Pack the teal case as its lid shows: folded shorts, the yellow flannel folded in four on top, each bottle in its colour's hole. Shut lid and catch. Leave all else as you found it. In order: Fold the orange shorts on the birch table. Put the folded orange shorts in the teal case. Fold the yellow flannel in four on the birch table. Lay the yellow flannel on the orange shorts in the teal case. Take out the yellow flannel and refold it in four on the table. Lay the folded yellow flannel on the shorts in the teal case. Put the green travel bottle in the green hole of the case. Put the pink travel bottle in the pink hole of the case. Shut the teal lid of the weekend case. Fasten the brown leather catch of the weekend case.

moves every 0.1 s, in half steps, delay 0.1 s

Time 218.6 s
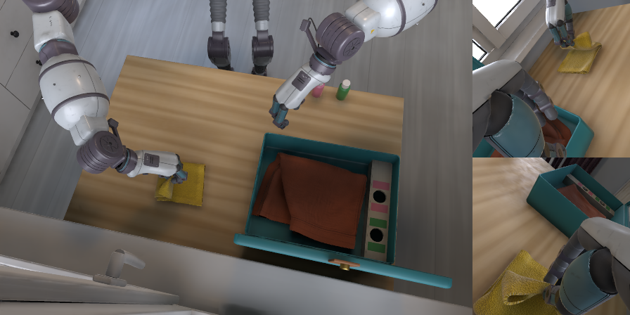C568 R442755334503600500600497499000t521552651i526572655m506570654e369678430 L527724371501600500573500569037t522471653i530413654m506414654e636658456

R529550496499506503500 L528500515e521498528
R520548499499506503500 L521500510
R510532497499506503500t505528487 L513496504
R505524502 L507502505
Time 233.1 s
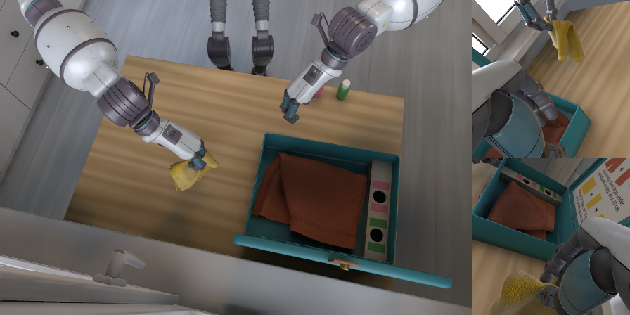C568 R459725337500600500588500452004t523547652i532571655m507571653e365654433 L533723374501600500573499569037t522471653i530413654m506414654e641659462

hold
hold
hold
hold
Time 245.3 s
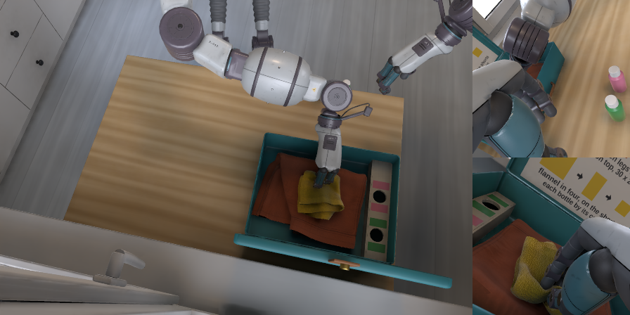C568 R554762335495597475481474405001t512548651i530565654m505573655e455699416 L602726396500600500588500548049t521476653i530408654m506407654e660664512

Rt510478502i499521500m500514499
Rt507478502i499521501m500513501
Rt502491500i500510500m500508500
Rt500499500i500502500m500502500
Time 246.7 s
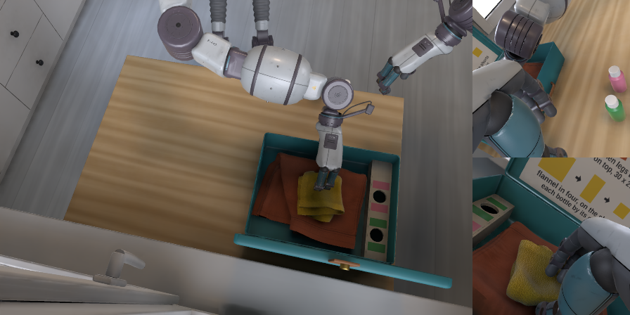C568 R554759335495597477481477405040t522528653i529588654m506588654e454697415 L602726396500600500588500548049t521476653i530408654m506407654e660664512

R486432498513486498500e466462486
R478438500513484498500e453466488
R470438499513484498500
R463448503513482498500
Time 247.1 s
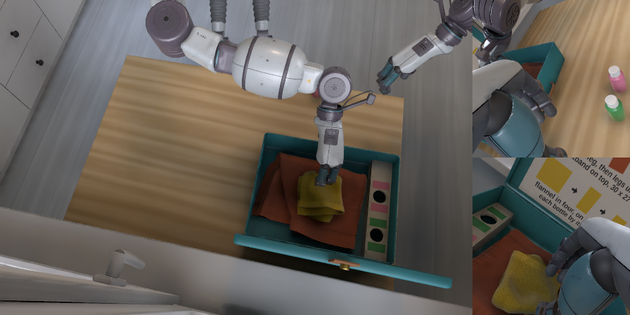C568 R552746335498599487487487402040t522528653i529588654m506588654e448689412 L603726396500600500588500548049t521476653i530408654m506407654e660664512

R460450505511480499500
R454460510509476500500
R449468515507474501500
R444474518504472500500e418486502
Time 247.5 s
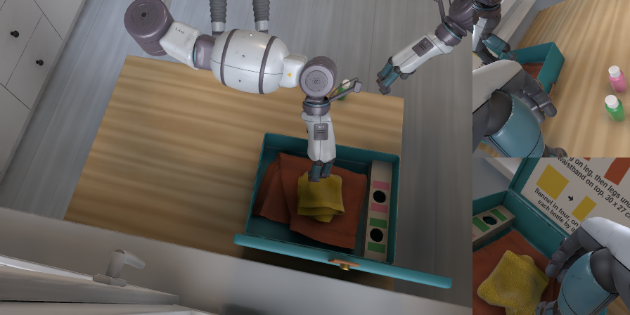C568 R544734337500600495502495400039t522528653i529588654m506588654e436685411 L602726396500600500588500548049t521476653i530408654m506407654e660664512

R442478519504472500500e415486505
R439482522504474500500e419492508
R440490524505476502500e421496512
R449494519504482500500
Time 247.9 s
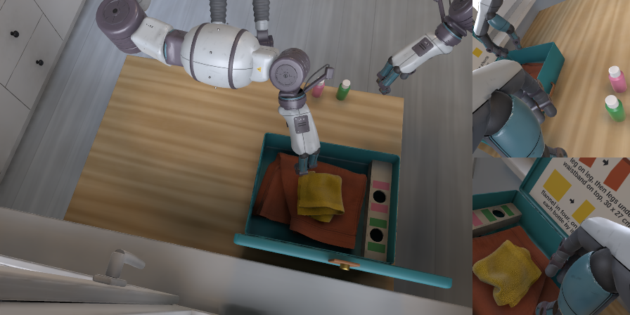C568 R532729341500600497522497402039t522528653i529588654m506588654e419683412 L602726396500600500588500548049t521476653i530408654m506407654e660664512

R464498514504488500500
R481500507
R494500501503498501500
R500500500500498500500
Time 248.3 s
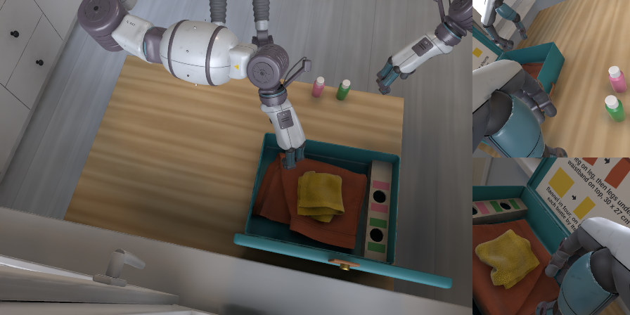C568 R524728344500600499531499405039t522528653i529588654m506588654e409682414 L602726396500600500588500548049t521476653i530408654m506407654e660664512

hold
R500500500500500500500
L499500498m500501500
R502500499502502499500 L496500488501496502500
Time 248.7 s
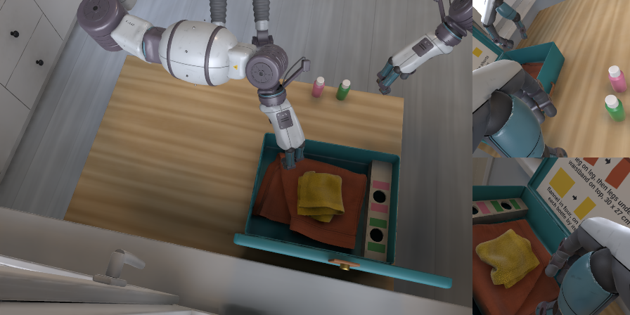C568 R524728344500600499532499405039t522528653i529588654m506588654e409683414 L602726396500600500588500548049t521476653i530408654m506407654e660664512

R504502498501502497500 L493500472502492504500t500499500i500501500
R505502497500504496500 L486500455503490505500t501498500
R505504497500504496500 L480500443503488505500t501494500i500504500m500501500
R507504496502506495500t500502500 L476500436503484505500t500498500i500501500m500502500e489496447
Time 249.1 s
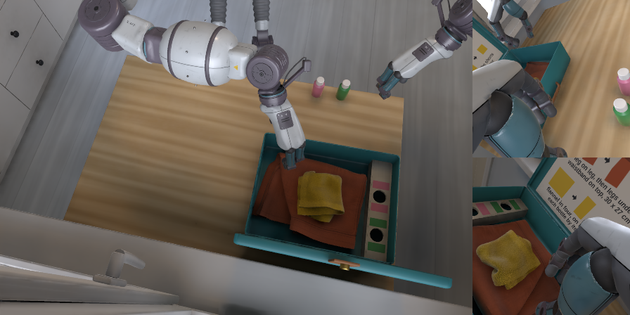C568 R525728344501600500530499405039t522528653i529588654m506588654e409683414 L601726391498600501586501552047t521476653i530408654m506408654e660664507

R507506496502506495500t500506499i500498500m500498500 L476500436504484507500t500496500i500503500e487496448
R510506497499506494500t500499500i500502500m500501500 L476498436502484508500t500501500i500500501m500501500e485494445
R510508497499506494500t500503500i500499500m500498500 L475500439503484505500t500499500i500501500
R510510497502506495500t500497500i500500501m500501500 L475500439503482505500t500495499i500504499m500502500
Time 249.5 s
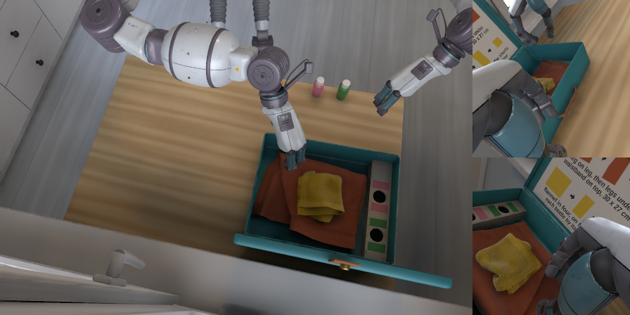C568 R526729343505600501527499404036t522531653i529587654m506587654e410685414 L596726380493600504580503559042t522472653i530411654m506410654e657663496

R511506495502506495500t500499500i500500501m500499500 L473500439501484506500t500500501i500501499m500501500
R512508496501506493500i501500500 L473502439501484506500t500499500i500501500m499500500
R513508495498506492500 L472504440501484506500t500502501i500499501m500501501
R513508495498508492500 L470506441502484508500t500501500m500501500
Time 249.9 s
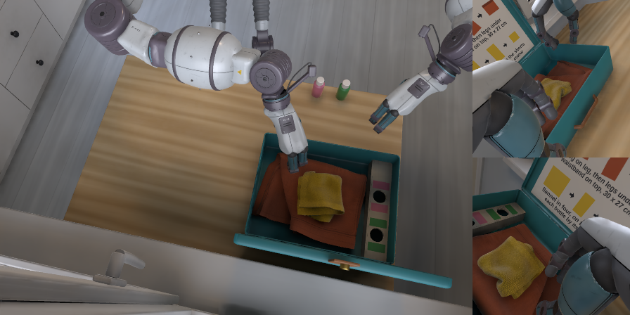C568 R529731342510600501522499402038t521529653i530588655m506587654e412687414 L590726366488599505572505569039t521471653i530413654m506411654e653664485

R514510497499508494500 L468510442499484507500m500501500
R514510497499508494500 L466514443499486507500m500501500e478500457
R514510497499508494500 L467516445501486506500
R515512494498508492500 L465518446501484506500t500499500
